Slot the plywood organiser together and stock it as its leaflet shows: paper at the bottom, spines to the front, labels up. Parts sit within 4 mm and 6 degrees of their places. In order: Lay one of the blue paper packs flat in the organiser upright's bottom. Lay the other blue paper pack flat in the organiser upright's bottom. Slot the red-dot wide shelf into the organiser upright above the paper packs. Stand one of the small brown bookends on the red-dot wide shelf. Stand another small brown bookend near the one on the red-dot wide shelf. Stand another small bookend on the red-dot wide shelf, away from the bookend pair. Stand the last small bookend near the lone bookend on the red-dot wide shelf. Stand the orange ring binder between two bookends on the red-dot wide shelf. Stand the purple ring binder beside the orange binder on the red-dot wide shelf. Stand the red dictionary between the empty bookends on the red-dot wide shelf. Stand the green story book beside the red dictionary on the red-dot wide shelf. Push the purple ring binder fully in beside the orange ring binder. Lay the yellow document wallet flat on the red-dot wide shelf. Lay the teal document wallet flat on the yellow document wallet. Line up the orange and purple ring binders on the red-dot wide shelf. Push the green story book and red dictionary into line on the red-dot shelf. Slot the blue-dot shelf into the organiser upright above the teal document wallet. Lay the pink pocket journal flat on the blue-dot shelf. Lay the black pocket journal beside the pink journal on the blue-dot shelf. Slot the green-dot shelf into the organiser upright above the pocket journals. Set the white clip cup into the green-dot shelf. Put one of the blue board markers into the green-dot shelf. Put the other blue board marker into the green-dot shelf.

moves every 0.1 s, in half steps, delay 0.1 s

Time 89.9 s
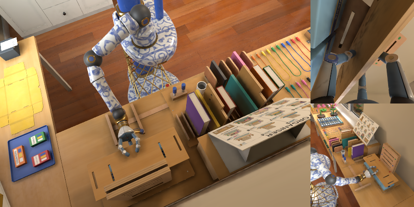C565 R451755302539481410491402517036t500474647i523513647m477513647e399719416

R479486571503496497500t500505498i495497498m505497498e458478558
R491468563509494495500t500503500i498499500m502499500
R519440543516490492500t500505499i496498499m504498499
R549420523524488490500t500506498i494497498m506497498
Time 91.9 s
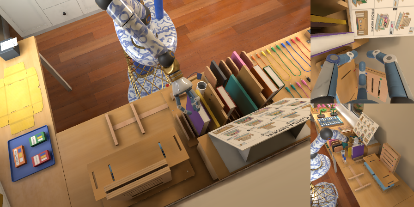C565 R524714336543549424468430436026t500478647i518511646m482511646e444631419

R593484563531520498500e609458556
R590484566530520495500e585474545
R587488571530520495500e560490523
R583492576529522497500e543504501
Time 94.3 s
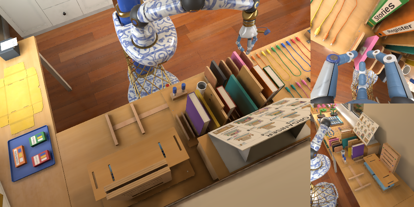C565 R607744436513593466411496455026t500478647i518511646m482511646e526653433

R516520513504506495500
hold
hold
hold
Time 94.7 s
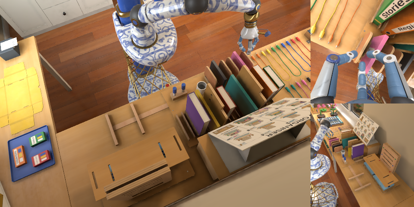C565 R610748439514594468409499459026t500478647i518511646m482511646e530657434

hold
R500520489499500502500
R501538477497502501500
R503544477497502501500
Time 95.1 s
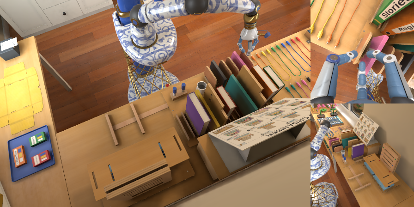C565 R610751437513594468409499459026t500478647i518511646m482511646e531658434

R503538484
R499536491
R500532496
R499518497
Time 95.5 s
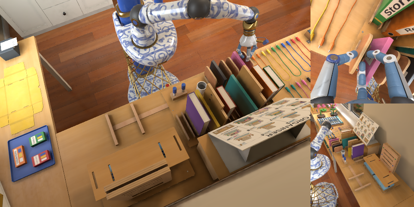C565 R610759434512593467408498460026t500478647i518511646m482511646e533663433

hold
hold
R500500500t500503500i498499500m501499500
Rt500505500i496497500m503498500
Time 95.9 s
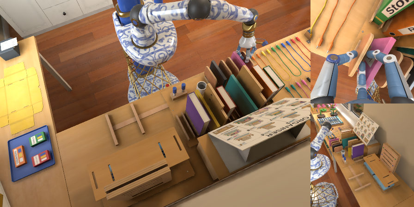C565 R610761434513593467408498460026t500478647i518511646m482511646e533664433

hold
Rt500502499i497498499m502499499
Rt500508497i491495496m509495496
Rt500503500i497499500m503498500
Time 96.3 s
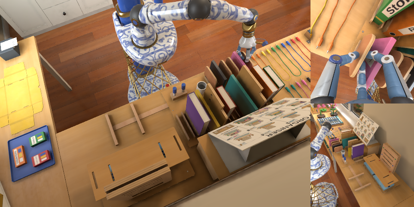C565 R611761434513593467408498460018t500483646i514508646m485509646e533664433

Rt500498501i499499501m501499502
Rt500503498i497497498m502498499
Rt500512493i486491490m513492491
Rt500518490i480488485m520489485
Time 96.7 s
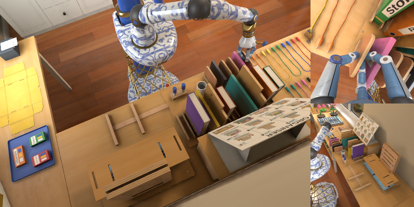C565 R610761434513593467408498460011t500485646i510507645m489507645e533664433

Rt500519490i482488487m517489487
Rt500520489i485487488m515488489
Rt500521488i485486487m516487488
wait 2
Rm515487488
hold
Ri485485488m515486488
hold
R500496500
R500478500t500521487i486484487m514486487
R499458502
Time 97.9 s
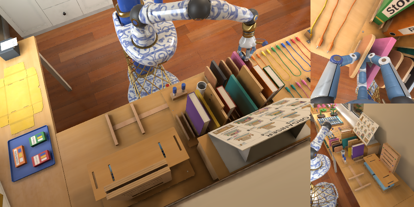C565 R611761434513593467409498460003t500486645i505506643m494505643e533664433

R499444502
R499440502
R501428503499500502500t500522487i487484487m513486488
R501420503
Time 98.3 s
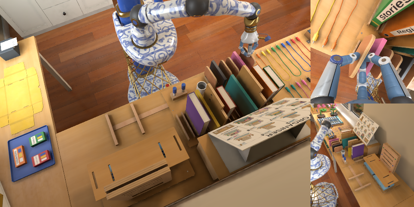C565 R611751434513593467408498460003t500486645i505505643m494505643e531659433

R501420503
R499426502
R500440500
R500456500t500522486i488484488m512485489
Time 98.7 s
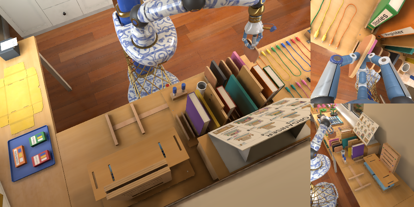C565 R611734435512593467408498460003t500486645i505505643m493505643e527653435

R500476500
hold
hold
R500500500
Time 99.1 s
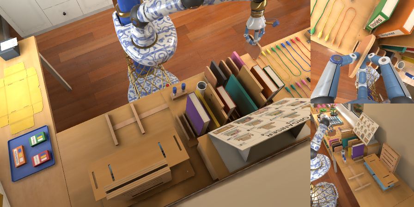C565 R611728435512593467408497460003t500486645i505505643m493505643e526651435

Ri489483489m511485490
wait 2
R484476491
R467452482
R449430472
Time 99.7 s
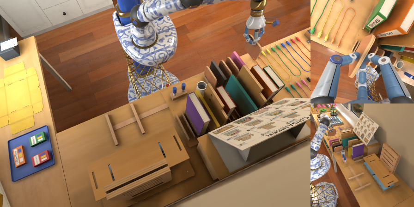C565 R609725434512593467408497460003t500486645i505505643m493505643e525650435

R442422463498500499500t500523485i490483489m510485490
R438418457
R436420451
R435426442
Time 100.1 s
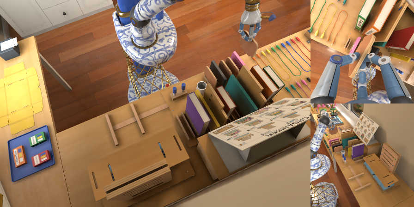C565 R597709426513593466409498460003t500486645i505505643m493505643e512638432

R436432434i491483490m509485491
R436440425499500502500
R436450421
R436462415
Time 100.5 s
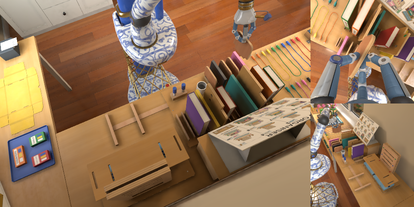C565 R583696411513593466409498459003t500486645i505505643m493505643e496629431

R436472410499500502500t500524485i492482490e441484486
R434480409e444488488
R434484409497500501500e447492491
R434490409t500524484i493482490m508485491e451494492
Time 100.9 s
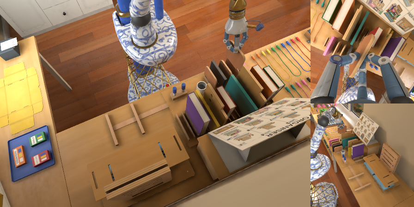C565 R570690393513593466409498459003t500486645i505505643m493505643e483625429

R431494410497500501500
R429498410
R429500412
R429504412i494482491m507485492
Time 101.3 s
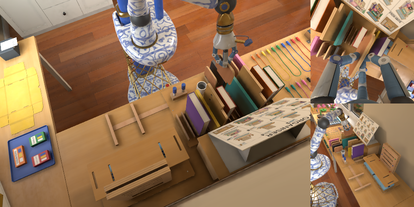C565 R555689374513593466409497459003t500486645i505505643m493505643e473624427

R429508412497498501500
R428512413
R427516415
R429522416
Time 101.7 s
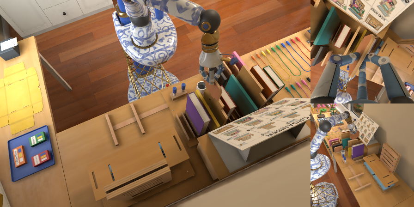C565 R540692356513593465409497458003t500486645i505505643m493504643e465626423

R429526416
R431532417497500501500
R433538418t500525483m506485492
R436544421
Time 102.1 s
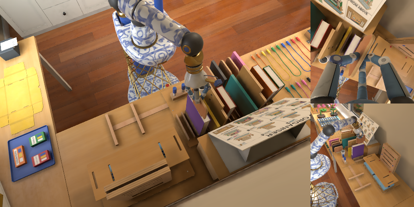C565 R525698338513593465409497458003t500486645i505505643m493504643e458631416

R437552424
R441562428498500499500
R445568429
R452570434
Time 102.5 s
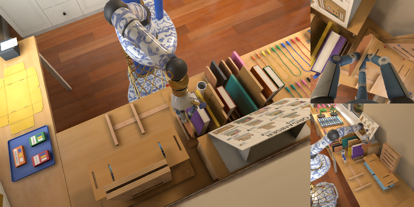C565 R514708324513593465409497458003t500486645i505505643m493504643e452640407

R455568442
R465556455
R475540468
R487520484
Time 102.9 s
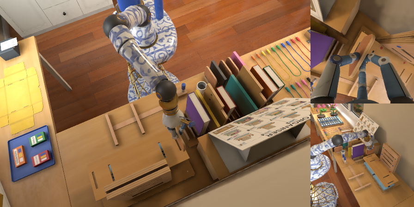C565 R504724311513593465410497457003t500486645i505505643m493504643e449650399

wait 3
R500500500
hold
hold
Ri495482492m506485493
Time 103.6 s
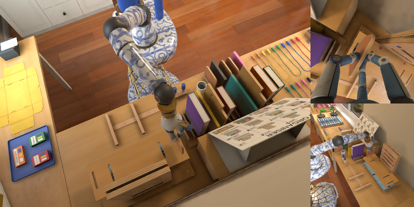C565 R503725310513593464410496458003t500486645i505505643m493504643e448652398

hold
R501504503
R500508504
R500510504
R500508504
R500510504
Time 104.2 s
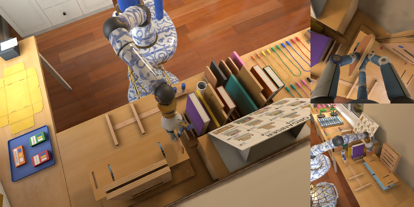C565 R503727310513593464410496458004t500486645i505505643m493504643e448652398

R500510504
R500510504502502501500
R500510504
R503510503
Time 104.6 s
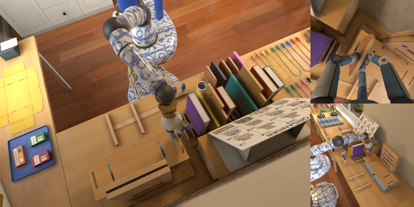C565 R503729311513593464409496458004t500486645i505505643m493504643e448652398

R502510505
R500510504
R499508502
R500510500
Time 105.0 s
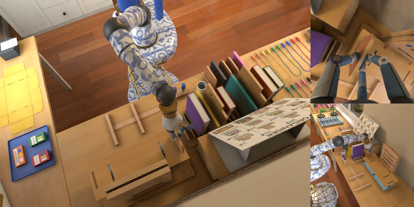C565 R503731312512593465409496458004t500486645i505505643m493504643e448652397

R500510500
R500510500
R500510500
R499512502
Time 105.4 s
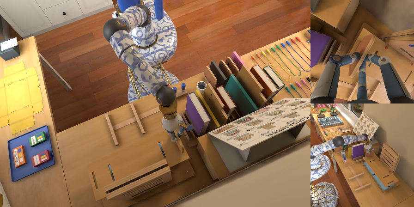C565 R503733312513593465409497458004t500486645i505505643m493504643e448653397

R500512500
R498512499
R499512497
R498514499
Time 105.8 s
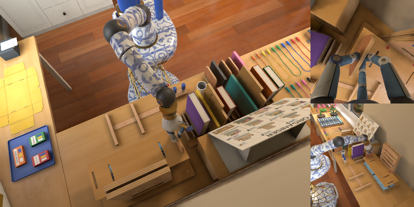C565 R503736312512593465409496458004t500486645i505505643m493504643e448654396

R498514499
R498514499
R498516499
R501500498500500500500
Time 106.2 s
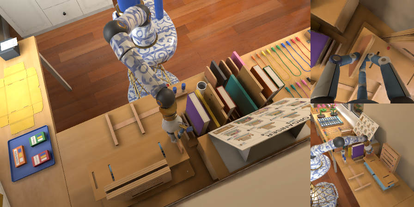C565 R503737312513593464409497458003t500486645i506505643m493504643e448654396

R500500500
hold
hold
hold
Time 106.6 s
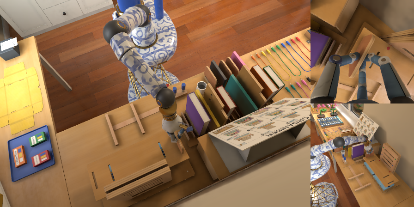C565 R503737312513593464409497458003t500486644i505505643m493504643e448654396

hold
R498502499501500503500t500522487i495485493m505488494
R497502501t500510495i497495497m502495497
Rt500499500i501500500m499500500
Rt500499500i501500500m499500500
Rt500499500i502500500m498500500
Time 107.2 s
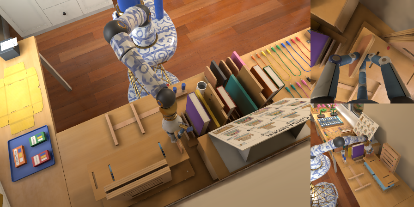C565 R503737312512593465409496458006t500484645i506506643m492505643e448654396

R500500500t500499499i502500500m498501500
Rt500496499i505502500m495502500
Rt500494501i511505502m491504502
Rt500494502i511505503m492504503
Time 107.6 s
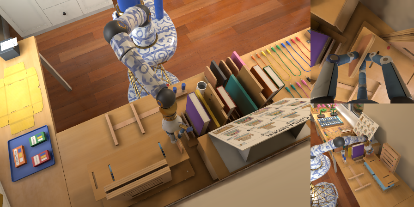C565 R503737312512593465409496458013t500481644i509507643m489507643e448654396

Rt500497502m494503503
Rt500500501m496502502
hold
hold
R500474506
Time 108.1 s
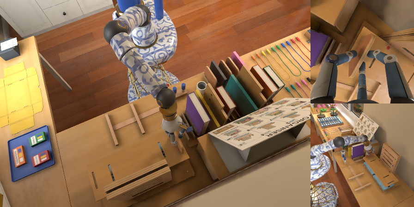C565 R503737312512593465409496458028t500477647i519511646m481511647e448654396

R498450514t500501500m501500500
R505438530m501500500
R516442546
R533450566t500501500i499499500
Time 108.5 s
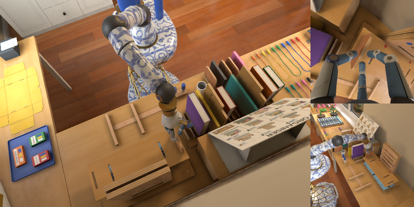C565 R503729315512593465409496458028t500478647i519511646m481511647e447649400

R546460582502500501500
R557470591504500500500
R563478594
R565484592
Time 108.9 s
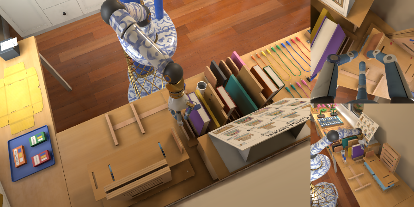C565 R512720331512593465409496459026t500479647i518511646m482511647e449638409

R566488591
R566490591504500500500
R566494591
R566496591
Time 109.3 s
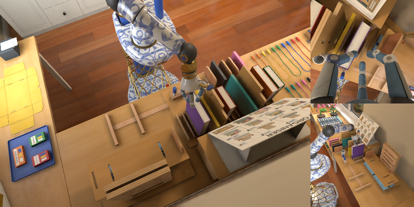C565 R525717350512593466409497459026t500479647i518511646m482511647e456630417

R566498591
R566504591504500500500
R566510591
R568518587
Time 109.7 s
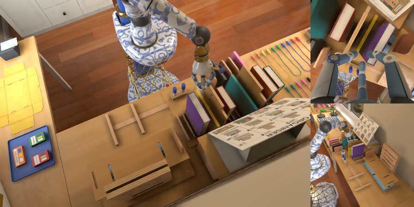C565 R539717369512594467409497459026t500479647i518511646m482511647e464626422

R566526586
R567532582
R565538582503500499500
R566544580
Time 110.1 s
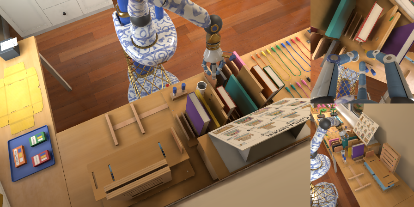C565 R552721385511594467409497459026t500479647i518511646m482511647e475626424

R564546579503500499500
R563548578
R561550578
R562552576503500499500
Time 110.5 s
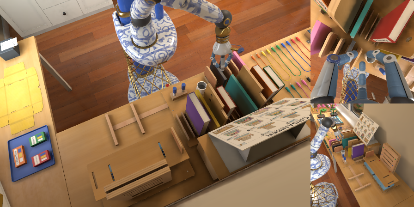C565 R567732404511594469409497459026t500479647i518511646m482511647e490631422

R562552576
R558552574
R551548569
R541540556503500499500
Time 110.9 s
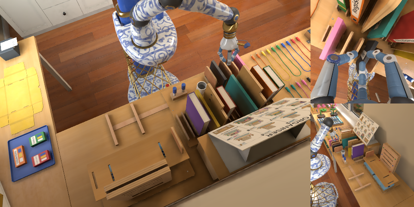C565 R580743420511594469409498459026t500479647i518511646m482511647e506639423

R531528541
R515514521
hold
hold
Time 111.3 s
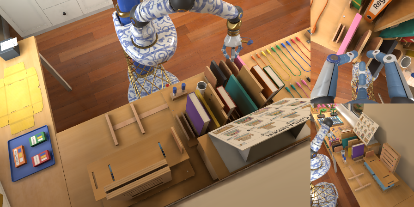C565 R587749429511595470409498460026t500479647i518511646m482511647e515645425

R501500498
hold
hold
R498498499
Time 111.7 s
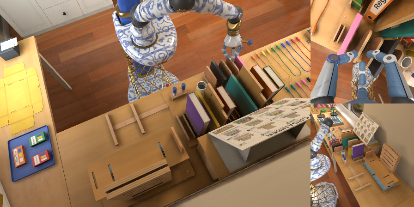C565 R587750429512595470409498459026t500479647i518511646m482511647e515645425

hold
hold
hold
R504518491497500501500
R506536481
